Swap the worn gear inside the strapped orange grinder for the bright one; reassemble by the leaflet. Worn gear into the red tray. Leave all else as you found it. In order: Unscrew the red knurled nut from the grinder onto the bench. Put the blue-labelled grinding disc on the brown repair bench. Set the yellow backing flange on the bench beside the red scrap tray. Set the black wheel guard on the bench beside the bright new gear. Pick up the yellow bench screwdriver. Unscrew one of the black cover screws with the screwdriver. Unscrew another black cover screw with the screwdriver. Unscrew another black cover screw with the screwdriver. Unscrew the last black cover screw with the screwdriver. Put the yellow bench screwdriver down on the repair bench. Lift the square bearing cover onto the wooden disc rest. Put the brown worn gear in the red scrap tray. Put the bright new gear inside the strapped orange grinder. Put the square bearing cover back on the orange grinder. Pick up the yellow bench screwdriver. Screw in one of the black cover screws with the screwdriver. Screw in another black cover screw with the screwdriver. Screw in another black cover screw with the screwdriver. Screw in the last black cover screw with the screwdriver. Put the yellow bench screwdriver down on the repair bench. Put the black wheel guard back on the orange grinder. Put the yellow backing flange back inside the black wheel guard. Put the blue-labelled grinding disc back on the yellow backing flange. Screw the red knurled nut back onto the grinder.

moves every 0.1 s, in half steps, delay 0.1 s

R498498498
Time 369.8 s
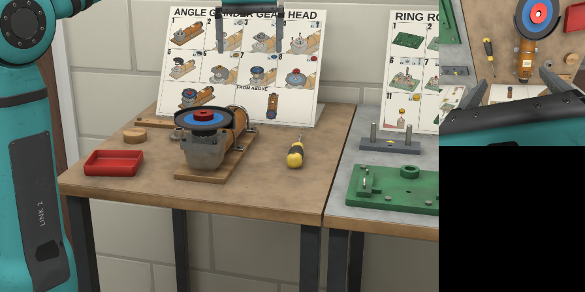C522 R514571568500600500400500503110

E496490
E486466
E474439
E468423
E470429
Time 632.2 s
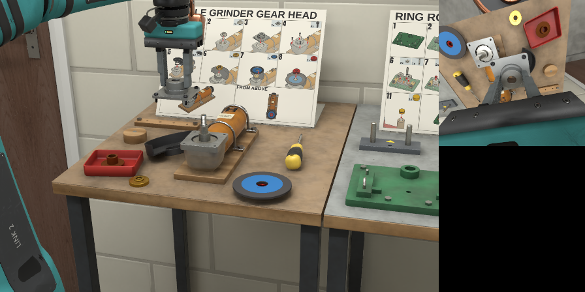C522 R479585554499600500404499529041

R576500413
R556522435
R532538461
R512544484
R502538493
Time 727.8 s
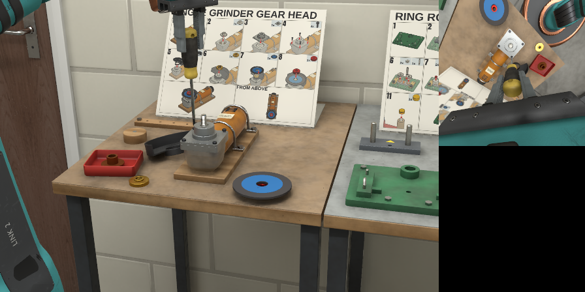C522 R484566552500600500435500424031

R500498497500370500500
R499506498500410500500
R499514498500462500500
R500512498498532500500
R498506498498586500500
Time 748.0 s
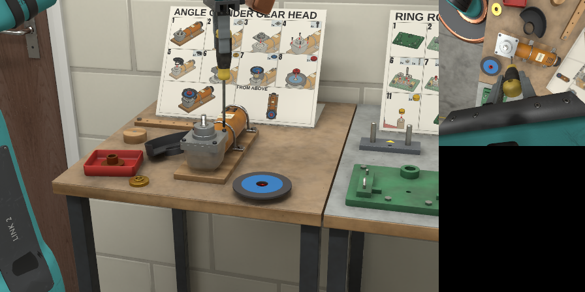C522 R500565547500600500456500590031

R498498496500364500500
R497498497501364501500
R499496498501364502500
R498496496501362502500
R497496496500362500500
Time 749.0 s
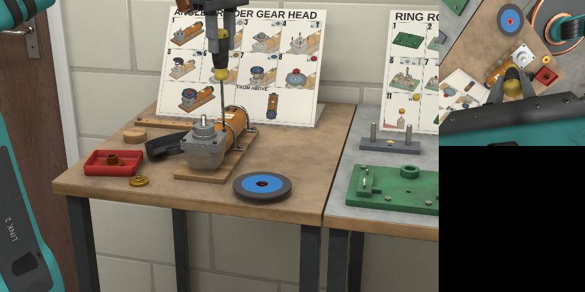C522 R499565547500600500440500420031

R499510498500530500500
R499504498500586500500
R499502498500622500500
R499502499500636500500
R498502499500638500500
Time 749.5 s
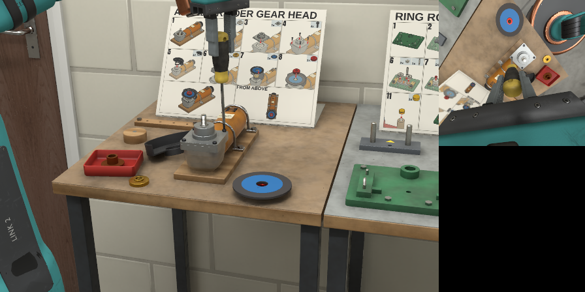C522 R500567547500600500414500450031

R498502499500638500500
R498502500500638500500
R500502498500640500500
R500502498500640502500
R499502498501640502500
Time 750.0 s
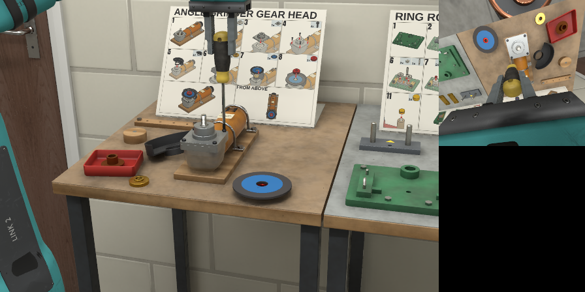C522 R500567547500600500413500549031

R499502498500638500500
R499502499500638500500
R498502499500638500500
R499502497500640500500
R498502498500640500500
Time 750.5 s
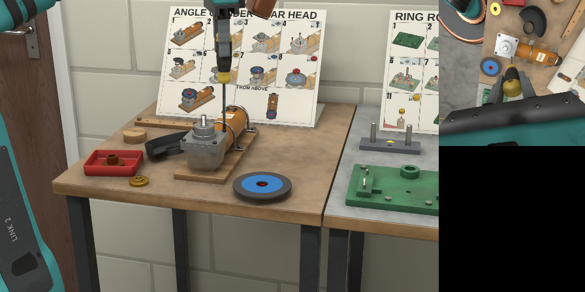C522 R500567547500600500499500600031

R500502498500640502500
R499502498501638502500
R499502498501638502500
R499502498500638500500
R498502499500640500500
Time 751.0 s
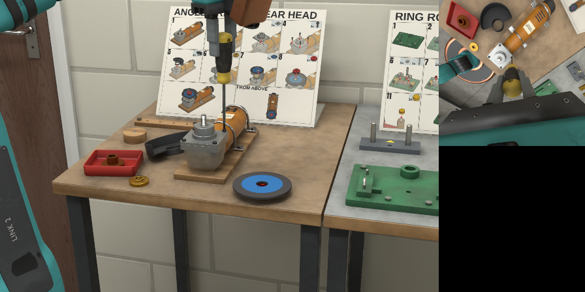C522 R500567547500600500586500551031

R499502497500640500500
R498502498500632500500
R500502498500592500500
R500502498500548500500
hold
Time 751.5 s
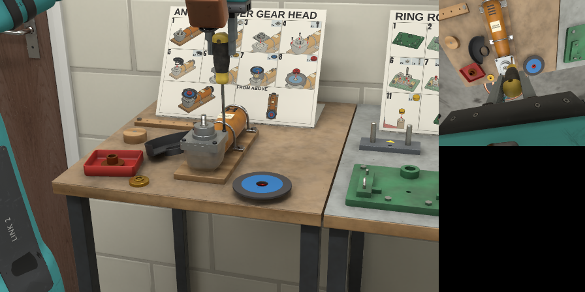C522 R500567547500600500594500465031

hold
hold
R499494498500486500500
R499486498500464500500
R499486498500428500500
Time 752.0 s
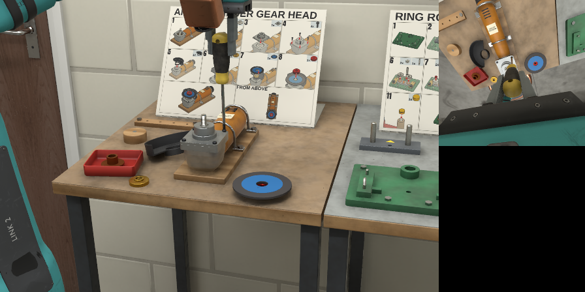C522 R500567547500600500594500466031

R499490498500394500500
R500494498500374500500
R498496498500366500500
R498496500502364500500
R498498499502362501500
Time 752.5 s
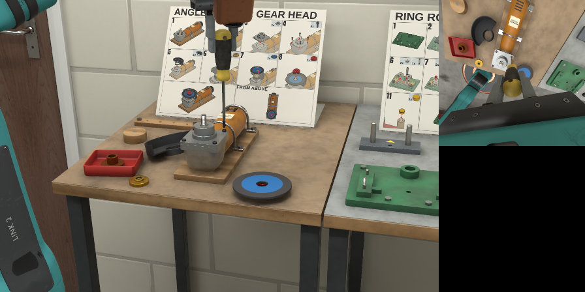C522 R500565547500600499588500547031

R498498499501362498500
R499498499501362499500
R498496497502364499500
R497496499500364500500
R498496498500364500500
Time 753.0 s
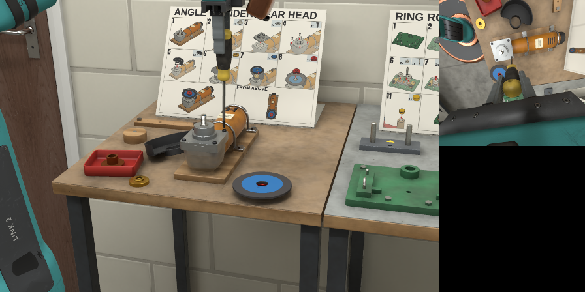C522 R500565547500600500504500600031

R498498498500362500500
R499498498502362501500
R497498496502362501500
R497496497500364500500
R498498497500364500500
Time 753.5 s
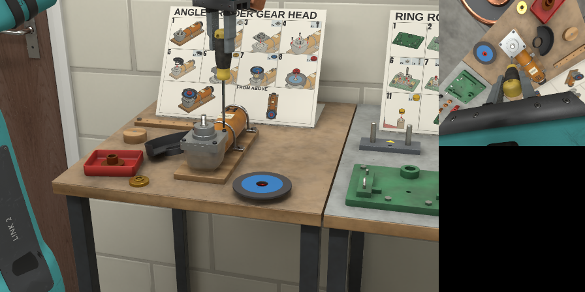C522 R500565547500600500415500553031

R499498498500364500500
R499498496500362500500
R498496496500362500500
R498496498500362500500
R499498497499364502500
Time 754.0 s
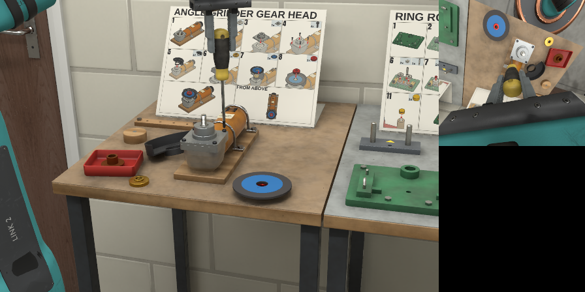C522 R499565547500600500411500454031

R499500497499370502500
R500506497500410500500
R499512498500460500500
R497510499500532500500
R497506499500588500500
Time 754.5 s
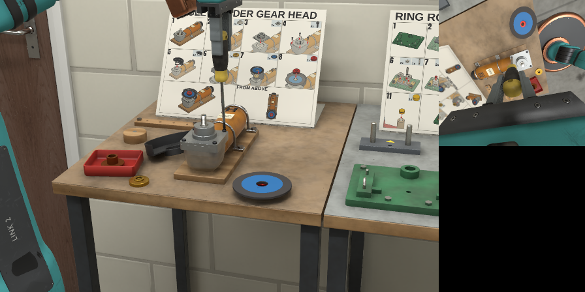C522 R500567547500600500460500408031

R499502498500622500500
R499502498500634500500
R499502499500638500500
R498502499500640500500
R499502497500640500500
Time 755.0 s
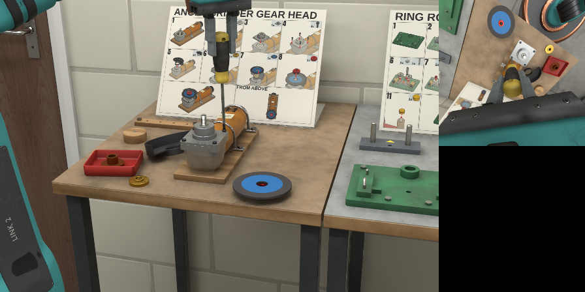C522 R500567547500600500403500475031

R498502498500640500500
R500502498500638500500
R499502498500638500500
R499502498500638500500
R499502498500640500500
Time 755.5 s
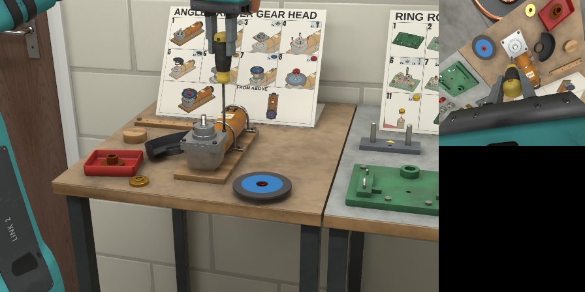C522 R500567547500600500430500571031

R498502499500640500500
R499502497500640500500
R499502498500640500500
R500502498500638500500
R500502498500638500500
